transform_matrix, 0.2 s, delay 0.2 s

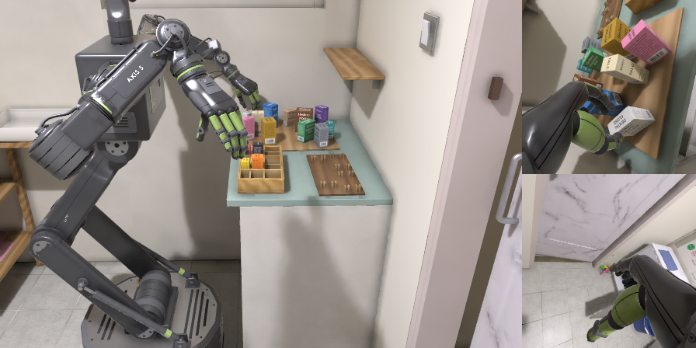R 317 -442 344, 0 -1 -100, 79 -62 0, 96, tips 15 -12 123, 21 106 124, 4 106 125, -13 107 122, -28 104 102. L 365 535 96, 21 24 -95, -78 63 -1, 38, tips 15 -20 124, 24 -73 125, 6 -73 126, -10 -40 66, -21 -39 59. Base. Camera 384 -1304 708, 1 89 -45, 100 -2 0
right matrix: 0.616 0.788 -0.004 0.317 0.788 -0.616 -0.006 -0.442 -0.007 0.000 -1.000 0.344; gripper: 0.096; thumb: 0.015 -0.012 0.123; index: 0.021 0.106 0.124; middle: 0.004 0.106 0.125; ring: -0.013 0.107 0.122; little: -0.028 0.104 0.102
left matrix: -0.594 -0.776 0.212 0.365 -0.736 0.631 0.245 0.535 -0.324 -0.011 -0.946 0.096; gripper: 0.038; thumb: 0.015 -0.020 0.124; index: 0.024 -0.073 0.125; middle: 0.006 -0.073 0.126; ring: -0.010 -0.040 0.066; little: -0.021 -0.039 0.059
base: 0.000 0.000 0.000

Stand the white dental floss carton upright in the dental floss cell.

right matrix: 0.616 0.788 -0.004 0.317 0.788 -0.616 -0.005 -0.442 -0.007 0.000 -1.000 0.344
left matrix: -0.595 -0.775 0.212 0.366 -0.736 0.632 0.244 0.534 -0.323 -0.010 -0.946 0.095; thumb: 0.016 -0.019 0.124; middle: 0.005 -0.074 0.126
